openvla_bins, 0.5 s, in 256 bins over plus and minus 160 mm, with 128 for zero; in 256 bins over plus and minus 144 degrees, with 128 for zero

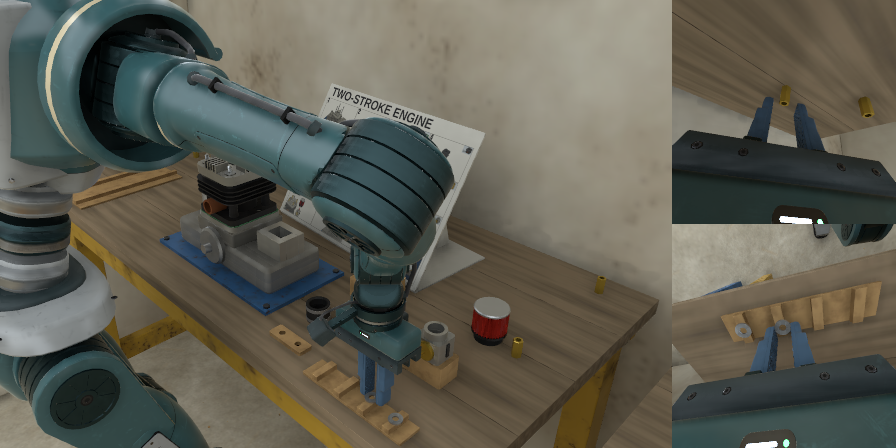R 54 226 847, 0 89 46, -70 -33 64, 19. L -262 -209 1610, 17 58 80, -94 -15 30, 29. Base. Camera 619, 0 -89 -46

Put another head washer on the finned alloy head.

109 62 141 128 133 130 0 128 128 128 128 128 128 66 128 128 128
